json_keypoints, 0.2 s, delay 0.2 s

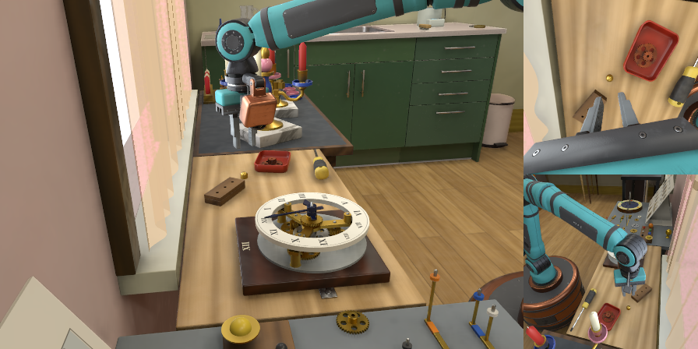R 834 -5 98, -1 1 -100, -76 -64 0, 27. Camera 548 897 417, 24 -89 -39, -97 -25 -3
{"arm": {"points": [835.1, -6.1, 217.5, 852.2, 9.8, 97.5, 816.2, -20.5, 97.6]}}

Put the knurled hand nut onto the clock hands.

{"arm": {"points": [844.2, -18.2, 173.4, 857.4, 0.7, 53.3, 831.1, -38.3, 53.5]}}
